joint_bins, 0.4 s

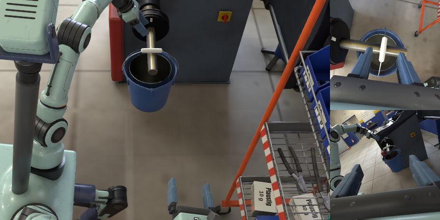R joints 20 12 11 91 63 91 80, 363 -115 932, 1 100 -7, 95 -3 -31, 94. L joints 45 7 -23 74 41 67 99, 262 615 841, 55 0 -83, 0 -100 0, 50. Torso joints 90. Camera 186 -622 2014, 9 58 -81, 100 -6 7

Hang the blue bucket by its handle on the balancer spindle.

done
